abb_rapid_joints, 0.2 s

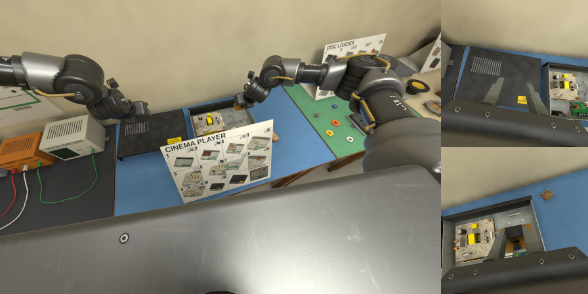R joints 79 33 -95 96 -57 -38 -43, 643 -207 155, 56 5 -83, 10 -99 0, 33. L joints 107 33 -124 120 -57 -34 -9, 571 240 235, 57 0 -82, 0 -100 0, 46. Torso joints 873. Base. Camera 114 -11 701, 47 -8 -88, -17 -99 0
T_ROB_R: MoveAbsJ [79.2,33.4,-95.2,96.3,-57.0,-37.7,-43.1], vmax, fine, tool0;
T_ROB_R: g_MoveTo 32.8;
T_ROB_L: MoveAbsJ [107.5,33.1,-124.0,120.1,-57.0,-33.6,-8.7], vmax, fine, tool0;
T_ROB_L: g_MoveTo 45.8;
Set_torso [873.4];
Set_base [0.0,0.0,0.0];

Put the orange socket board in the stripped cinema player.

T_ROB_R: MoveAbsJ [76.5,31.7,-96.1,90.5,-51.0,-37.4,-48.9], vmax, fine, tool0;
T_ROB_R: g_MoveTo 0.4;
T_ROB_L: MoveAbsJ [107.4,33.2,-124.0,120.1,-56.9,-33.6,-8.7], vmax, fine, tool0;
